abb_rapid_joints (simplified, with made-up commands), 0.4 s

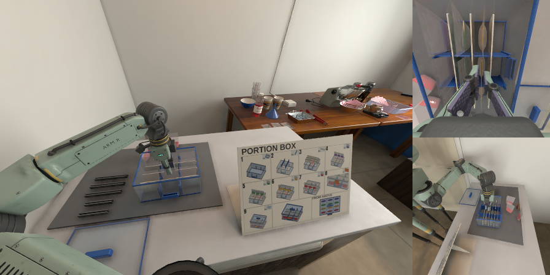R joints -61 102 76 117 -109 -94 40, 636 -12 105, -1 -4 -100, -99 17 0, 8. Torso joints 618. Base. Camera 238 -29 542, 75 -27 -60, -34 -94 0
MoveAbsJ [-60.5,102.4,76.3,117.4,-109.2,-94.4,40.4], v10, fine, tool0;
g_MoveTo 8.0;
Set_torso [617.5];
Set_base [0.0,0.0,0.0];

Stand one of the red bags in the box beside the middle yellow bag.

MoveAbsJ [-60.3,103.3,74.4,116.4,-110.7,-95.8,40.5], v30, fine, tool0;
g_MoveTo 9.0;
Set_base [0.0,0.1,0.0];
